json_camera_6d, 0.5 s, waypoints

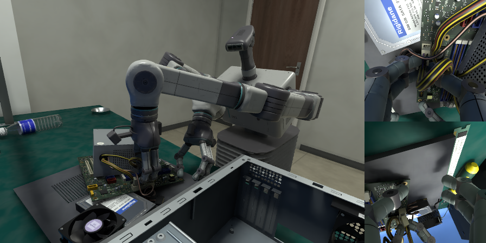R 20 145 569, -24 91 -33, 74 -4 -67, 45, tips 0 -32 145, 12 30 147, -12 30 146. L -95 131 515, -7 94 34, -56 -32 76, 3, tips 0 9 144, 12 -11 146, -12 -11 146. Camera 355, 5 -95 -31
{"right": {"position": [0.020, 0.145, 0.569], "rotation": [0.622, 0.407, 0.669, 0.744, -0.043, -0.666], "gripper": 0.045, "thumb": [0.000, -0.032, 0.145], "index": [0.012, 0.030, 0.147], "middle": [-0.012, 0.030, 0.146]}, "left": {"position": [-0.095, 0.131, 0.515], "rotation": [-0.825, 0.138, -0.548, -0.561, -0.319, 0.764], "gripper": 0.003, "thumb": [0.000, 0.009, 0.144], "index": [0.012, -0.011, 0.146], "middle": [-0.012, -0.011, 0.146]}}

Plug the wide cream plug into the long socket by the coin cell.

{"right": {"position": [0.019, 0.148, 0.571], "rotation": [0.628, 0.403, 0.666, 0.742, -0.051, -0.669], "gripper": 0.052, "thumb": [0.000, -0.037, 0.147], "index": [0.012, 0.030, 0.147], "middle": [-0.012, 0.030, 0.146]}, "left": {"position": [-0.096, 0.135, 0.518], "rotation": [-0.819, 0.118, -0.562, -0.572, -0.245, 0.783], "gripper": 0.000, "thumb": [0.000, -0.027, 0.117], "index": [0.012, 0.020, 0.128], "middle": [-0.012, 0.019, 0.129]}}
